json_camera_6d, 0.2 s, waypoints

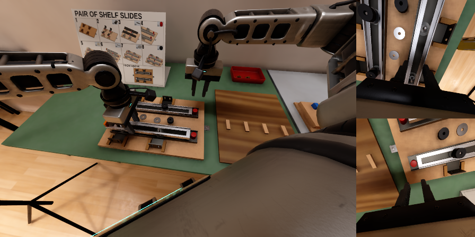R 80 -100 460, 0 58 81, -99 -11 8, 29. L -156 22 416, 0 58 81, -14 80 -58, 38. Base. Head -25 54. Camera 392, 0 -58 -81
{"right": {"position": [0.080, -0.100, 0.460], "rotation": [-0.136, 0.805, -0.577, -0.991, -0.112, 0.077], "gripper": 0.029}, "left": {"position": [-0.156, 0.022, 0.416], "rotation": [0.990, 0.115, -0.084, -0.142, 0.805, -0.576], "gripper": 0.038}, "base": [0.000, 0.000, 0.000], "head": [-0.433, 0.950]}

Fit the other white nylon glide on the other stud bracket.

{"right": {"position": [0.080, -0.100, 0.460], "rotation": [-0.136, 0.805, -0.577, -0.991, -0.112, 0.077], "gripper": 0.029}, "left": {"position": [-0.156, 0.029, 0.427], "rotation": [0.990, 0.113, -0.085, -0.142, 0.805, -0.576], "gripper": 0.030}, "base": [0.000, 0.000, 0.000], "head": [-0.432, 0.949]}
